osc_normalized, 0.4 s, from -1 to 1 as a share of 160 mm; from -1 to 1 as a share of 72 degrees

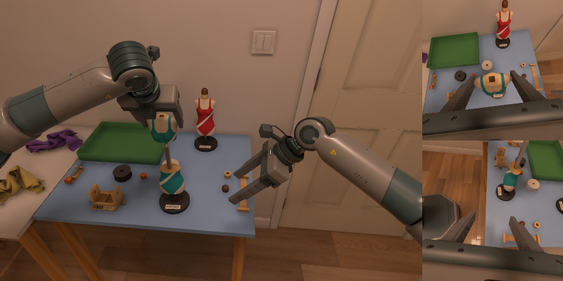R 539 -348 201, 21 58 -79, 94 -34 0, 86. L 679 -160 340, 55 -11 -83, -19 -98 0, 89. Base. Camera 81 -215 719, 79 -11 -60, -14 -99 -1

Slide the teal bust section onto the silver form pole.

[0.000, 0.000, 0.000, 0.000, 0.000, 0.000, -0.34, 0.005, -0.001, -0.077, 0.001, 0.001, 0.008, -0.23, 0.000, 0.000, 0.000]
